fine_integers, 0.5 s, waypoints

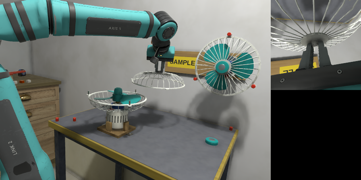R 530 -95 1119, 59 31 -74, -45 89 2, 13. Camera -216 -491 1185, 80 56 -20, 58 -81 6
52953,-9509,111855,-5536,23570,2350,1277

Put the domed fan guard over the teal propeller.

36736,-685,113288,-8407,23200,3141,0
